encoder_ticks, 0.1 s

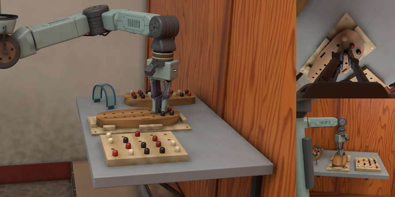R joints -30 103 87 95 77 91 67, 729 -171 57, 0 0 -100, 74 -67 0, 11. Torso joints 585. Camera 483 -1427 465, 15 95 -29, 99 -15 3
1712,3219,3043,3124,2923,3087,2809,11,585

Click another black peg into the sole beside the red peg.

1712,3217,3045,3125,2924,3085,2809,26,585
